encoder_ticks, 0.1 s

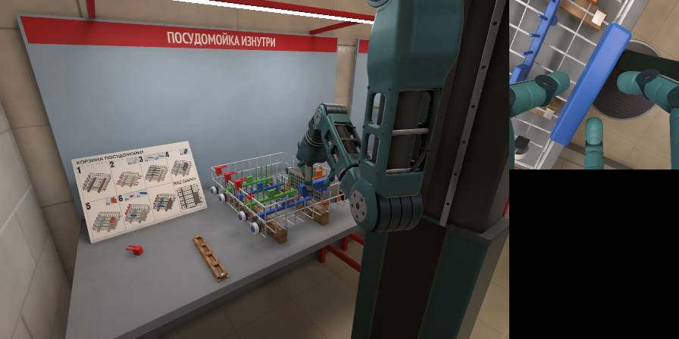R joints 113 -7 130 8 -77 153, -62 -300 193, -22 -8 -97, -1 100 -8, 50, tips 0 -34 152, 28 16 152, -29 17 152. Torso joints 829. Base. Camera 453 225 505, -46 -82 -34, -86 50 -4
3339,1963,3529,2135,1171,3793,50,0,-34,152,28,16,152,-29,17,152,829,0,0,2048

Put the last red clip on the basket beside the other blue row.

3341,1984,3581,2154,1093,3778,45,0,-32,152,27,16,153,-27,16,153,829,0,0,2048
